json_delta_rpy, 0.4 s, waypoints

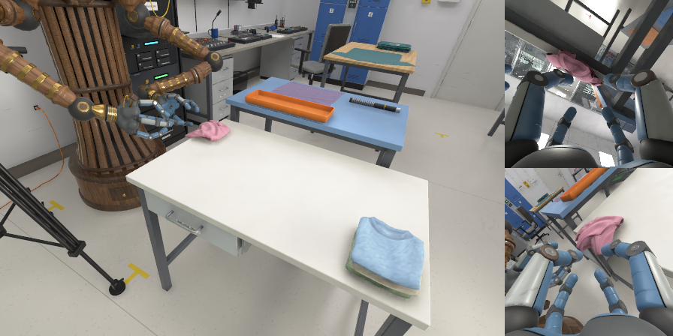R 716 79 764, 13 93 -34, 21 -36 -91, 39, tips 0 -30 178, 45 0 179, 0 29 178, -48 0 179. L 618 234 723, 91 37 -17, -25 18 -95, 84, tips 0 52 179, 52 0 179, 0 -52 178, -52 0 179. Base. Camera 1686 -264 1231, -62 54 -57, 62 78 6

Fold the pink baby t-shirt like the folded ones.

{"right": {"position": {"x": -0.2, "y": 0.1, "z": 0.1}, "thumb": {"thumb_x": 0.0, "thumb_y": 0.0, "thumb_z": -0.1}, "index": {"index_x": 0.7, "index_y": 0.0, "index_z": 0.8}, "middle": {"middle_x": 0.0, "middle_y": 0.1, "middle_z": 0.0}, "ring": {"ring_x": 0.1, "ring_y": 0.0, "ring_z": -0.1}}, "left": {"position": {"x": 0.2, "y": 0.1, "z": 0.0}, "grip": 0.41, "thumb": {"thumb_x": 0.0, "thumb_y": 3.0, "thumb_z": 0.0}, "index": {"index_x": -11.3, "index_y": 0.0, "index_z": 0.4}, "middle": {"middle_x": 0.0, "middle_y": 7.0, "middle_z": 0.0}, "ring": {"ring_x": -0.3, "ring_y": 0.0, "ring_z": 0.4}}, "base": {"forward": -0.1, "left": -0.1, "turn_left": 0.0}}
